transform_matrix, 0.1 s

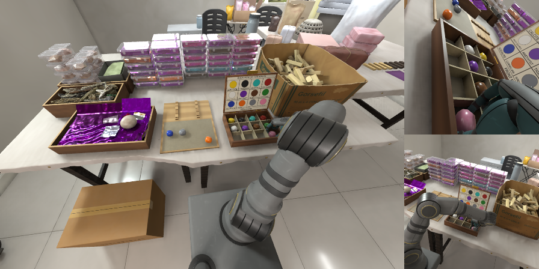R 370 -241 27, 0 1 -100, 72 70 1, 20, tips 13 17 105, 12 61 105, 5 38 54. Base. Camera 15 147 526, 62 -9 -78, -14 -99 0
matrix: -0.699 0.715 0.004 0.370 0.715 0.699 0.006 -0.241 0.001 0.007 -1.000 0.027; gripper: 0.020; thumb: 0.013 0.017 0.105; index: 0.012 0.061 0.105; middle: 0.005 0.038 0.054
base: 0.000 0.000 0.000

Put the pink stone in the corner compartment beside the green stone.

matrix: -0.700 0.714 0.006 0.372 0.714 0.700 0.004 -0.231 -0.001 0.007 -1.000 0.067; gripper: 0.026; thumb: 0.013 0.013 0.104; index: 0.013 0.067 0.105
